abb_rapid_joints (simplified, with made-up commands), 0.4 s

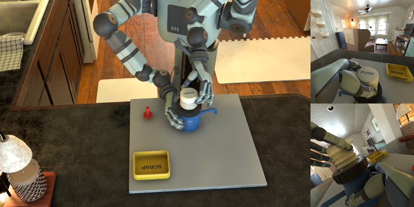R joints 101 6 43 105 -35 54 4, 498 175 965, 22 96 -17, 98 -22 2, 73, tips 13 -3 105, 17 83 105, 3 82 107, -10 82 104. L joints 156 4 40 129 60 10 96, 498 176 1057, 64 -29 -71, -42 -91 -1, 49, tips 14 -7 106, 17 -70 106, 2 -68 106, -11 -101 98. Torso joints 682. Base. Camera 1273 393 1799, -66 -29 -69, -38 93 -3
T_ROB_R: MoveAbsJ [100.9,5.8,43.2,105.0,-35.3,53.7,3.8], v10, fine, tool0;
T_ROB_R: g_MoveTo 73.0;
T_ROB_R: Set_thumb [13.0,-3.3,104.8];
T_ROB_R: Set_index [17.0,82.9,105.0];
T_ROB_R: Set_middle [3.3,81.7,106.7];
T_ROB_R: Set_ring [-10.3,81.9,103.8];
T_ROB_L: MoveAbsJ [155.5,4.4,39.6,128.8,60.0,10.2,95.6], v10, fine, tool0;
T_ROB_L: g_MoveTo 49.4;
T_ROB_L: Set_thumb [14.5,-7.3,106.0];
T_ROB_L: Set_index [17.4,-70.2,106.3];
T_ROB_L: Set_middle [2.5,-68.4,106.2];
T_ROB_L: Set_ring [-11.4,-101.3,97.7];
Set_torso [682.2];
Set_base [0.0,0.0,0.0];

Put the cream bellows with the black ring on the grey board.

T_ROB_R: g_MoveTo 58.1;
T_ROB_R: Set_thumb [12.5,24.6,105.8];
T_ROB_R: Set_index [15.5,69.7,106.8];
T_ROB_R: Set_middle [4.9,67.6,105.7];
T_ROB_R: Set_ring [-10.1,76.5,103.9];
T_ROB_L: MoveAbsJ [155.8,4.4,39.8,128.6,60.0,9.8,95.6], v10, fine, tool0;
T_ROB_L: g_MoveTo 34.2;
T_ROB_L: Set_thumb [16.9,-37.8,100.9];
T_ROB_L: Set_index [17.1,-61.9,106.0];
T_ROB_L: Set_middle [3.2,-55.6,103.4];
Set_base [0.1,-0.1,0.0];
